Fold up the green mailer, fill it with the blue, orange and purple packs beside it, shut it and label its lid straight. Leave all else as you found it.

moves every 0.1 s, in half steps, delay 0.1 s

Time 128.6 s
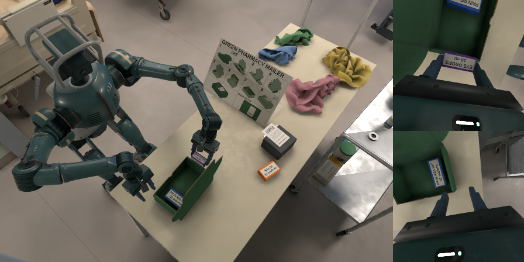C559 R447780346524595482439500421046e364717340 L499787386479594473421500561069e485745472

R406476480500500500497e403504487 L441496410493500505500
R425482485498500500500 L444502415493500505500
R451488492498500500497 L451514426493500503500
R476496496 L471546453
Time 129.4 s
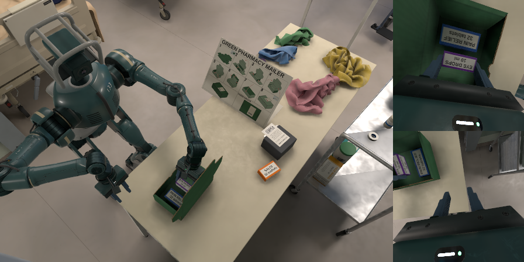C559 R427774342525595481439500421040e340719336 L484803363475592468421500561069e475753452

L500546500
R500498498 L500520500
L500508502500500500507
L500500500
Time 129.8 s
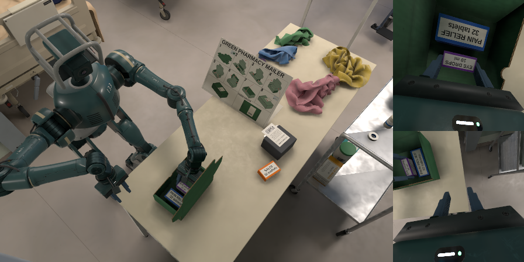C559 R427775342525595481439500421040e340720336 L484811363475592468421500561069e475758452

hold
hold
L500496500
L500480500
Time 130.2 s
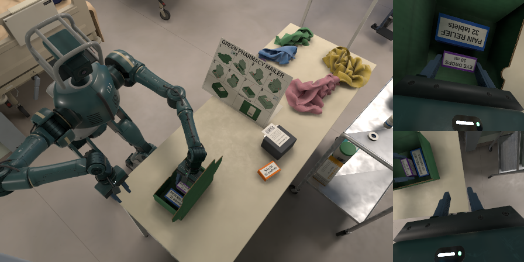C559 R427775342525595481439500421040e340720336 L484811363475592468421500561076e475758452

L500460500
L500428500
L502406502500498502500
L510408516498494502500e511450520
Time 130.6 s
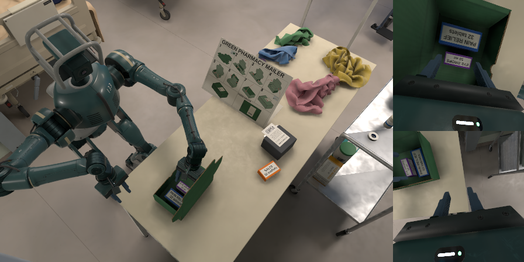C559 R427775342525595481439500421040e340720336 L484799363475591468421500561076e475754453

L521428536498486500534
L537456564498476500500
L550478586498468502500
L554488595497464504500e543490614
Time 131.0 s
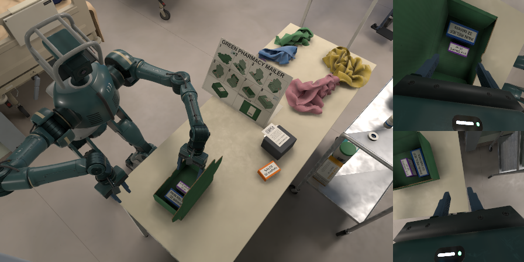C559 R427775342525595481439500421040e340720336 L490786373480591464413501549092e481746463

L554488595498464502500
L554488597498464502500
L555490593498466502500
L558490584498464502500e505494586
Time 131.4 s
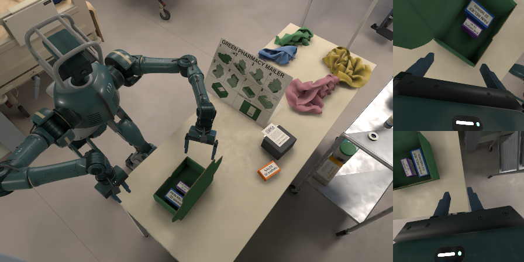C559 R427775342525595481439500421040e340720336 L503783396491590457402501521110e489745492

L560492572498464502500e499490571
L562494556500464502500
L565496538500464500500
R500500500 L570500519500462500500
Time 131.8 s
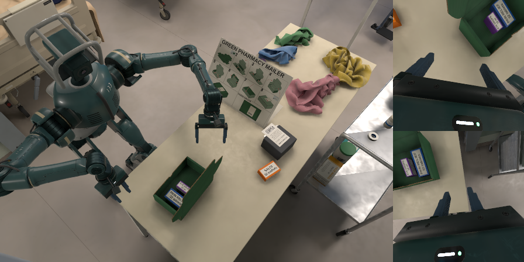C559 R427775342525595481439500421040e340720336 L515782408501589454400500497110e489743503

L572500507500462500500
L571500501502462500500
L573500501502462500500
L571500501500462498500
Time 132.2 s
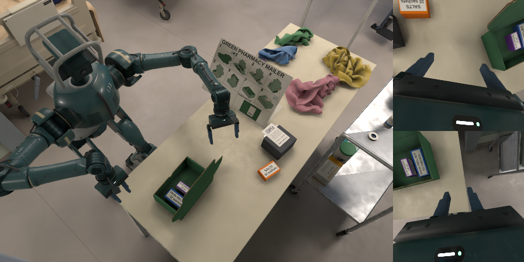C559 R427775342525595481439500421040e340720336 L533782409515589458406499465110e489743499

L568502502500464498500
L552502502500472500500
L534500501500482500500
L518500501500490498500
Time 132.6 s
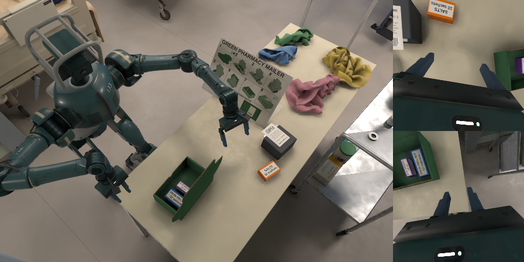C559 R427775342525595481439500421040e340720336 L543782410523589461415499448110e489743493

hold
hold
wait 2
L500500502 B500501499
L499500506 B500501497
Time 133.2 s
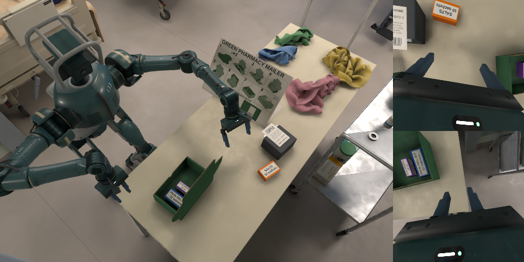C559 R427775342525595481439500421040e340720336 L545782410525589462416500445110e489743492

L500500510500498500500 B500502495
L500498514500496500500e500492514 B501503493
L501500518500496500500e499492518 B501504491
L503500521500496500500 B501504489
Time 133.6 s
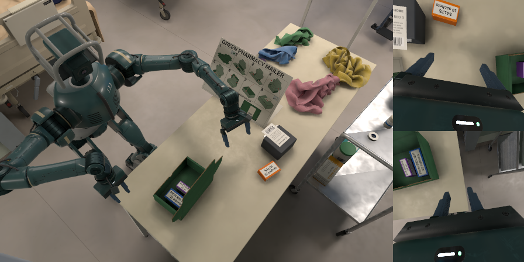C559 R426775342525595481438500422040e339720337 L545782410525589462416500445110e490742493

L501500522500496500500 B500505488
L502498527500494500500 B501506486
L501500531500494500500 B501507484
L501502535500492500500 B501507483
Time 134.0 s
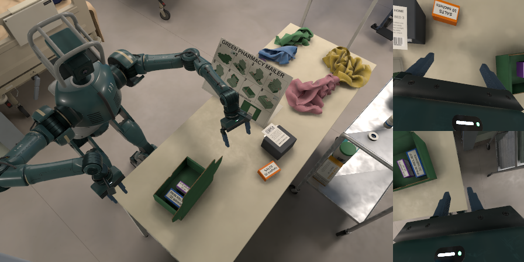C559 R423775341524595480435500424040e336720340 L545782410525589462416500445110e493742495

L501502536500492500500 B501507482
L502498539500492500500 B502508480
L502500539500492502500 B502509479
L502500541500492502500 B501509478
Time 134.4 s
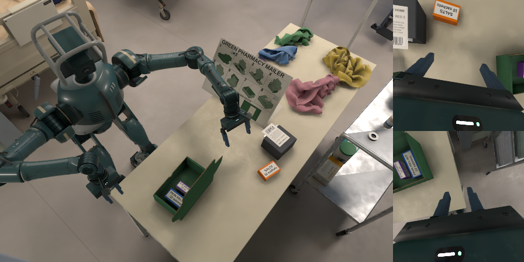C559 R419775341523595479431500428040e332720344 L545782410525589462417500445110e497742498

L501500545500490500500 B501509477
L501498545500490500500 B502510476
L501502545502490500500 B502510476
L503502545502490500500e496496538 B502510476
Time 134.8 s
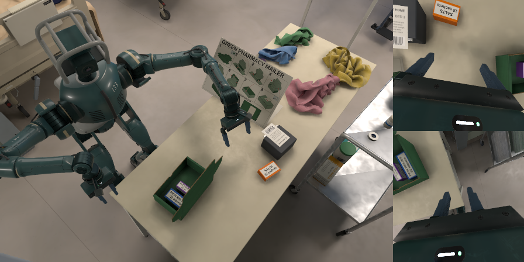C559 R413775340521595477426500433040e326720352 L545782410525589462417500445110e504742501

L501500547500490500500e496496542 B502510476
L499498546500492500500 B502510476
L501502547500492500500 B501509476
L501498545500490500500 B501509476
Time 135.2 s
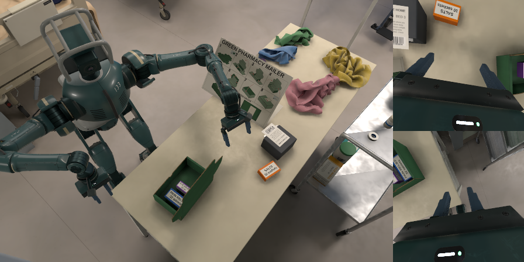C559 R408775341520595475422500438040e323720356 L545782411525589462417500445110e509742503

L502498543500490500500 B502509477
L502500541500492500500 B502510478
L502502539500492502500 B501509479
L502500539500492500500 B501508480
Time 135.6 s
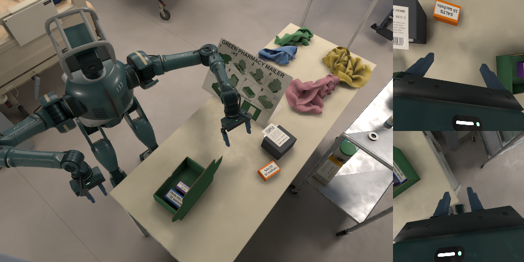C559 R403775341518595474417500444040e318720363 L545782411525589462417500445110e514744504

L501500536500492500500 B501508481
L501500533502492500500 B501508482
L503500531502492500500 B501507484
L500500528500494500500 B501506485
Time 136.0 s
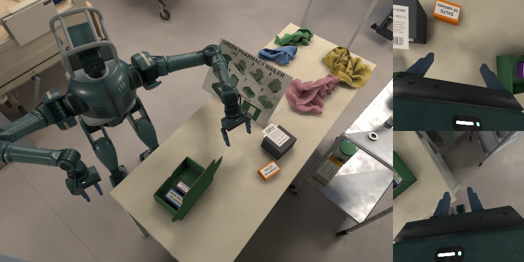C559 R398775342516595473414500449040e315720368 L546782411525589462417500445110e518745505

L500500524500496500500 B501505487
L501500520500496500500 B501504489
L502500516 B501504491
L500500514500498500500 B501503492
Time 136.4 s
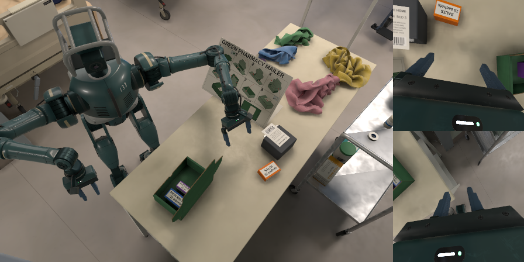C559 R395775342515595473412500452040e313720372 L546782411525589462417500445110e521746505

L500500510 B500502494
L499500506500498500500 B500501497
hold
hold
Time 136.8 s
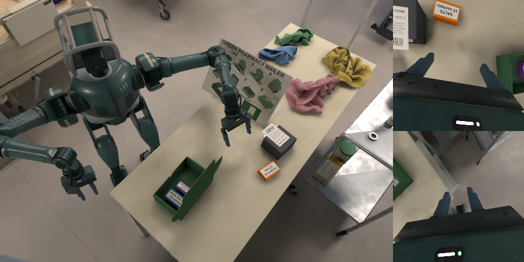C559 R394775343515595472411500454040e313720374 L545782411525589462416500445110e522747505

hold
hold
L514502490
L532506477
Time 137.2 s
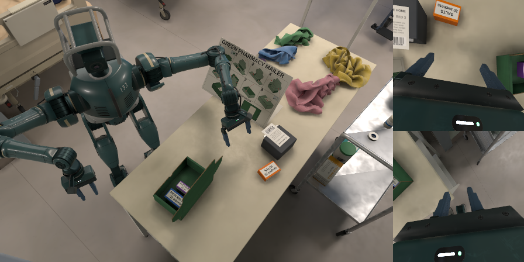C559 R394775343515595472411500454040e313720374 L546782411525589462417500445110e522747505

L557512458
L575514445
L584516440
L586516438
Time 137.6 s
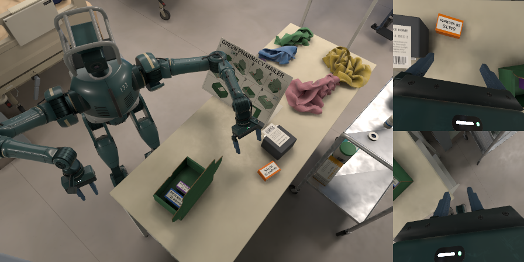C559 R394775343515595472411500454040e313720374 L559784401525589462417500445110e523746495

L582516442
L579514443e485498399
L568526452500502498500
L554542462
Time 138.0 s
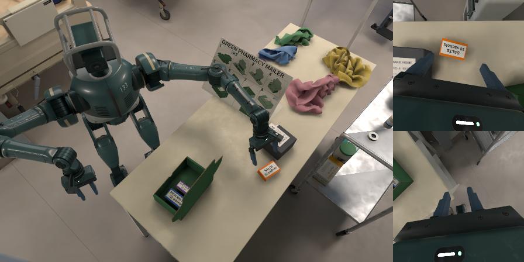C559 R394775343515595472411500454040e313720374 L576788388524589462416500445110e522746475

L534552477
L514548490
L504532499
hold
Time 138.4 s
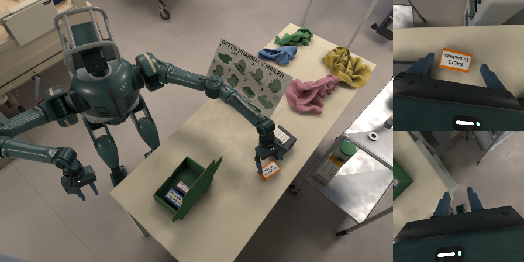C559 R394775343515595472411500454040e313719374 L582798384524589462416500446110e518751461

hold
hold
L500518498
L498536498
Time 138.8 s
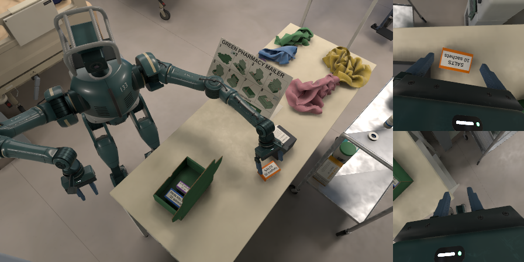C559 R394775343515595472411500454040e313719374 L582799384525589462416500446110e518752461

L498542498
L500536498
L500532500
L498530500
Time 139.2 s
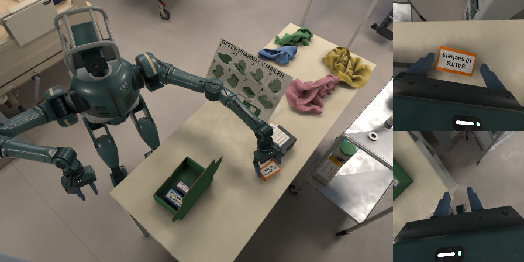C559 R394775343515595472411500454040e313719374 L582807384525589462416500446110e518755461

L500518500
hold
hold
L498500500498502500497
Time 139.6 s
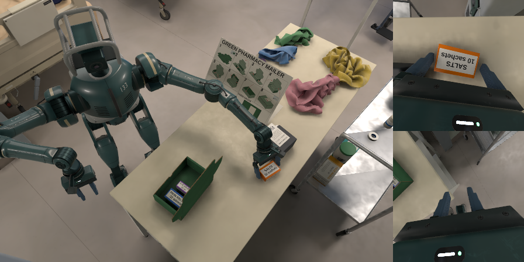C559 R394775343515595472411500454040e313719374 L582810384525589462416500446110e518757461

hold
L500500500500500500497
hold
L500500500500500500497
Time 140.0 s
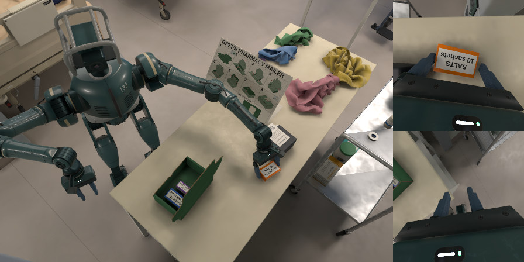C559 R394775343515595472411500454040e313719374 L581810384525589461416500446104e518757461

hold
L502500500500500500497
hold
L500500500500500500497
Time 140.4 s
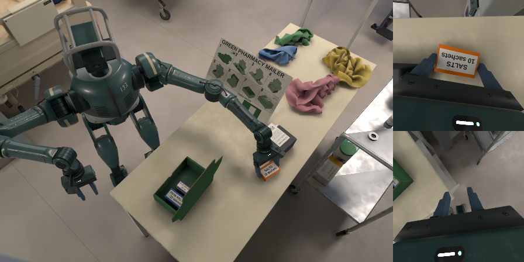C559 R394775343515595472411500454040e313719374 L582810384525589461416500446098e518757461

hold
L500500500500500500497
hold
L500500500500500500497
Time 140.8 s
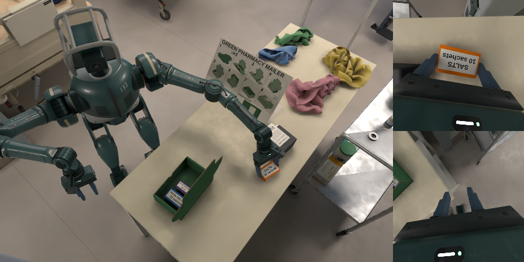C559 R394775343515595472411500454040e313719374 L582810384525589461416500446092e518757461

hold
L500500500500500500497
hold
L500498500500500500497
L498488500500500500497
L498472498
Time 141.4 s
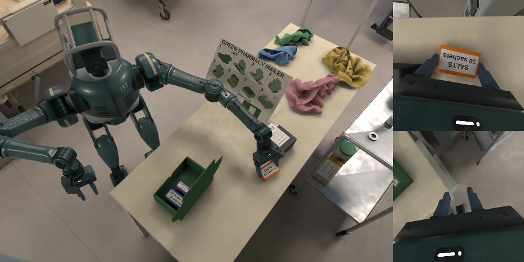C559 R394775343515595472411500454040e313719374 L581810384524589461416500446089e518757461

L498446498500500500497
L496426499
L491418505500498502500e502456510
L482426509
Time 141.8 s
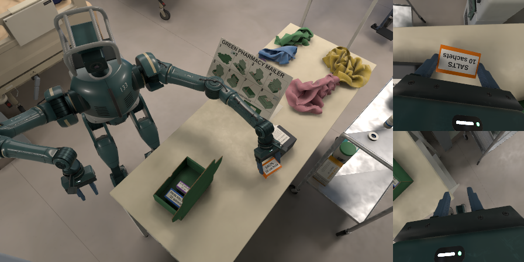C559 R394775342515595472411500454040e313719374 L581798383525589461416500446089e518753462

L461448520502496502500
L437474529504494503500
L419490538504492503500
L407496540503490505500
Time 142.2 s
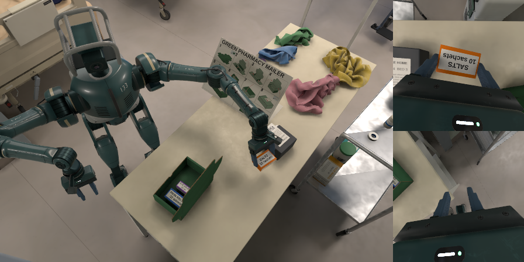C559 R394775343515595472411500454040e313720374 L571788389525590464418500443089e521746472

L402500544503490505500e508492570
L400500544505492505500e503494561
L400500544505492505500e500496553
L403500542505490505500e499500544
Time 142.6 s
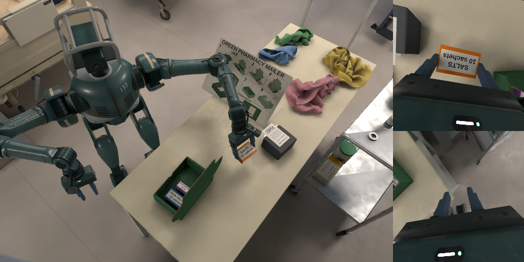C559 R394775343515595472411500454040e313720374 L550788398525591468422500437089e523745488

L403500540505492507500e499500534
L410500535e498500526
L419500524503502505500e498498514
L429500512501508504500
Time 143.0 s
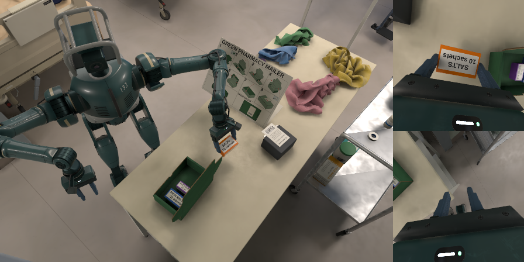C559 R394775343515595472411500454040e313720374 L530788407524593471425499434089e523744497

L442500497500516502500
L454500485500524502500
L463500474500530502500
L471500467498534500500
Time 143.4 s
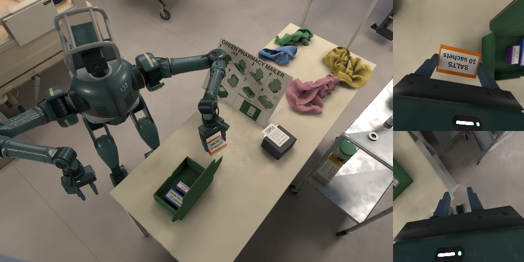C559 R394775343515595472411500454040e313720374 L518788405519593469417498445089e523744497

L473498464496536499500
L473498464496538499500
L473500466496538499500
L475500466496536499500
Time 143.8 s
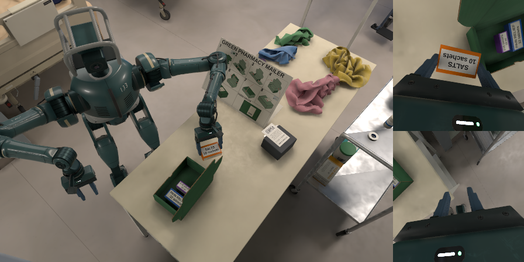C559 R394775343515595472411500454040e313720374 L512788398510592463405498470089e523744492

L475498466496536499500
L473498466496536499500e499494478
L475500468496536499500e498494473
L473500468496536499500
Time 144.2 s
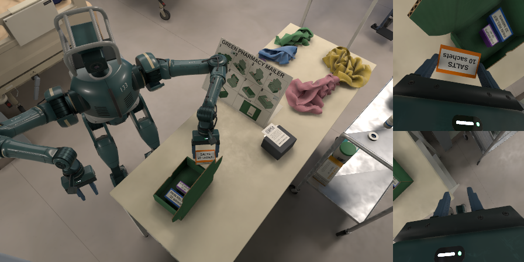C559 R394775343515595472411500454040e313720374 L506787391499591459400497497089e523744487

L475500468496534499500
L475498466496536499500
L473498466496536499500
L473498468496536499500
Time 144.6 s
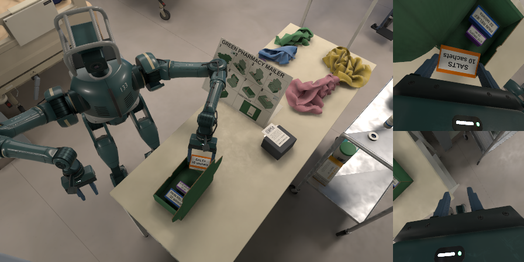C559 R394775343515595472411500454040e313720374 L501787383488590459403498524089e523744481

L473500468496536499500
L475500468496536499500
L475500468496536499500
L474500470496534499500e490500460
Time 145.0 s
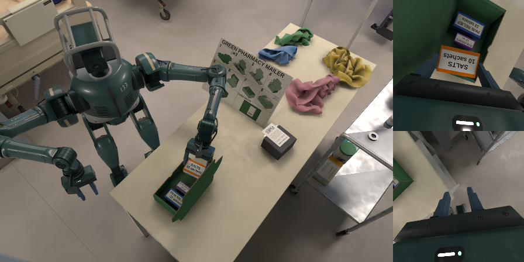C559 R394775343515595472411500454040e313720374 L495787376478589461413499549089e521746473

L483500481498524500500
L493498493
hold
hold
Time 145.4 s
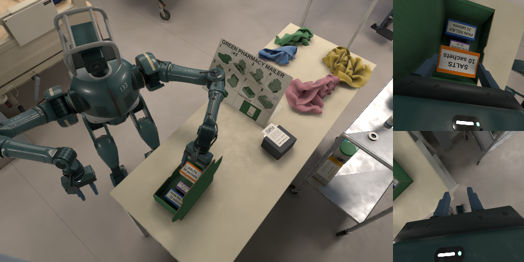C559 R394775342515595472411500454040e313719374 L492787373472589464421500561089e520746467

L500516502
L499534504
L499552506
L497564504
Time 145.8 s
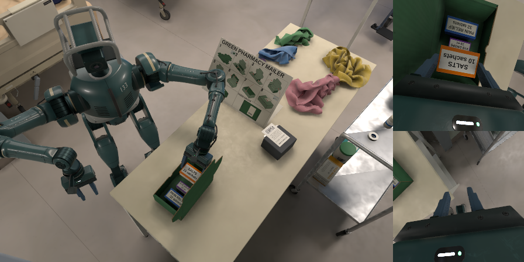C559 R394775343515595472411500454040e313719374 L492792373472589463420500561089e520747468

L498570502
L500566500e500520498
L502552500
L500534500
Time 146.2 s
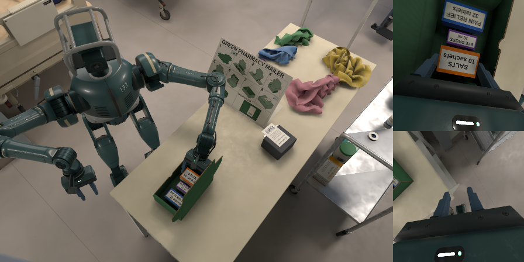C559 R394775343515595472411500454040e313720374 L492806374472589464420500561089e521753468

L500518502
L500508502502500498510
L500508502502500498509
hold
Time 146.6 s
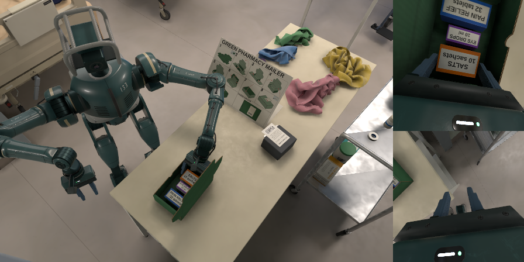C559 R394775343515595472411500454040e313720374 L492810374473589464420500560099e521754468

hold
L500496500
L500480500
L500460500
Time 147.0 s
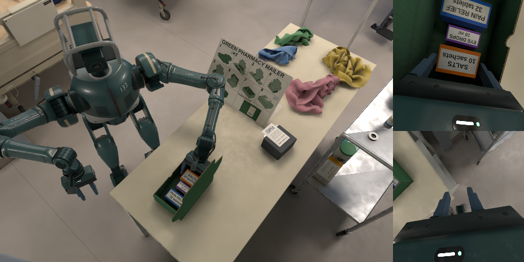C559 R394775343515595472411500454040e313720374 L492809374473589464420500560098e521754468

L500430500
L502408502
L509406518498496502500e503462521
L519422537495492503497e509468548
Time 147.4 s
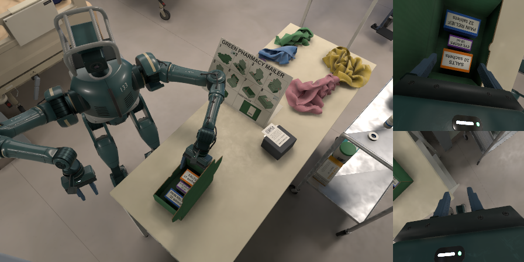C559 R394775342515595472411500454040e313720374 L492793374473589463420500560098e521749468

L531440561493486503500
L539452579493480503497
L541460587493478503500
L540462583491480503497
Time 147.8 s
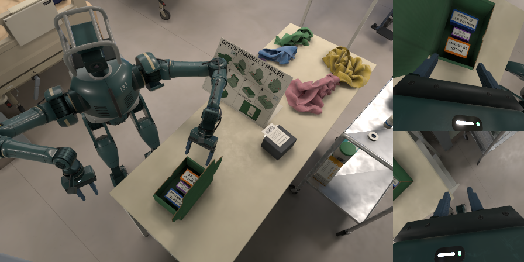C559 R394775343515595472411500454040e313719374 L499781389476587456413501550092e523745484

L531470563493486503500
L522480544495490503497
L511490520
L503498507500498500497
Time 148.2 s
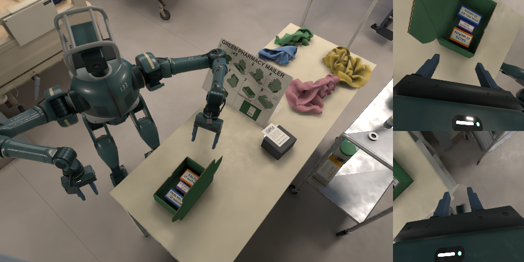C559 R394775343515595472411500454040e313719374 L505775401479584449409502541086e523747501

hold
L500502500502500500497
hold
L500500500500500500497
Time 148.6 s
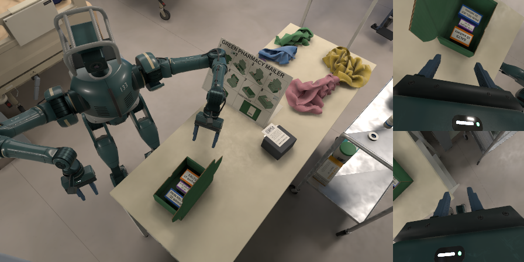C559 R394775343515595472411500454040e313719374 L505775401479584450409501540080e523747502

hold
L500500500500500500497
hold
L500500498500500500497
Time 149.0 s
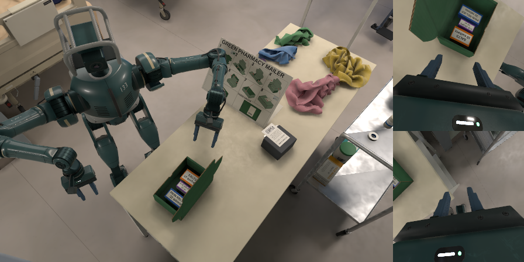C559 R394775343515595472411500454040e313719374 L505775401479584450409502540074e523747502

hold
L500500500500500500497
hold
L500500500500500500497
